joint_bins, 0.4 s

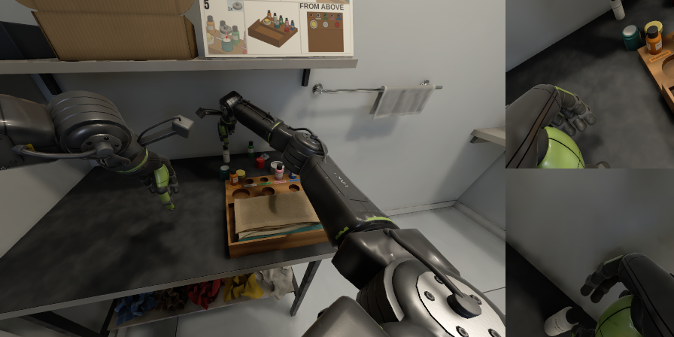R joints 91 28 -72 44 58 -67 29, 731 -317 108, 7 -1 -100, 97 -24 8, 35, tips 15 22 124, 24 72 125, 6 72 125, -10 40 66, -21 39 59. L joints 130 15 -109 101 -79 61 -108, 439 -46 160, -16 -6 -99, -96 25 14, 46, tips 15 -16 124, 21 -77 125, 4 -78 125, -13 -78 122, -28 -80 109. Torso joints 239. Base. Head -33 35. Camera 96 -49 445, 68 -45 -58, -55 -84 0

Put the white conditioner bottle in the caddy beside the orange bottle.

127 127 128 125 128 130 126 93 128 128 128 128 128 128 128 128 128 128 128 128 128 128 128 128 128 128 128 128 128 128 123 128 128 128 128 128 128 128 128 128 128 128 128 128 128 128 128 128 128 128 128 128
